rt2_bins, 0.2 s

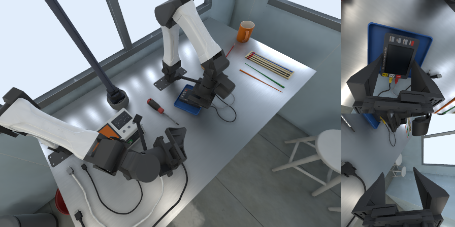R 406 54 185, 20 86 -46, 10 45 89, 75. L 248 283 33, -16 -5 -99, -35 94 1, 75. Camera 559 -65 676, -42 28 -87, 65 76 -7

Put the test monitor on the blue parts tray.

0 128 128 128 128 128 128 2 128 128 128 132 117 127 0
